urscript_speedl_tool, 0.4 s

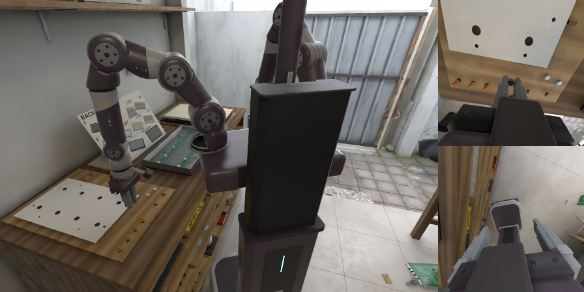R 193 485 996, 0 100 0, 98 0 19, 94. L -318 571 605, 0 100 0, 31 0 95, 15. Base. Camera 637, -1 50 87, 100 1 0

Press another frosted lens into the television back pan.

speedl(in_tool([0.002, 0.000, 0.001, 0.00, 0.00, 0.00]), a=5) # right
rq_move(0) # right
speedl(in_tool([0.032, 0.226, -0.032, 0.00, 0.00, 0.00]), a=5) # left
rq_move(255) # left
set_base([0.000, 0.000, 0.000])
